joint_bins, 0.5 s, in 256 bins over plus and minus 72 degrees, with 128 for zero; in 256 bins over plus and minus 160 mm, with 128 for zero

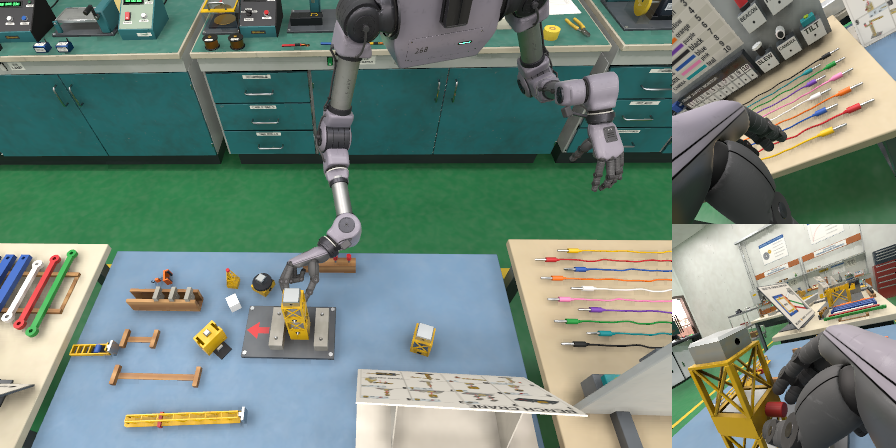R joints 0 15 71 -69 -55 160, 502 -518 859, 77 -38 -51, -28 -92 26, 24, tips 15 26 124, 22 66 124, 5 65 125, -12 41 59, -28 39 53. L joints -11 28 138 19 -87 20, 396 329 968, 0 0 -100, -100 0 0, 96, tips 15 12 123, 26 -105 124, 5 -106 125, -16 -106 122, -40 -102 103. Torso joints 494. Base. Camera 1028 -508 1802, -61 12 -79, 24 97 -4

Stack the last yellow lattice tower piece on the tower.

116 122 155 135 127 96 119 128 120 128 129 134 128 128 137 128 128 128 131 128 127 132 128 128 128 128 128 128 255 128 128 128 128 128 128 128 128 128 128 128 128 128 128 128 128 128 128 128
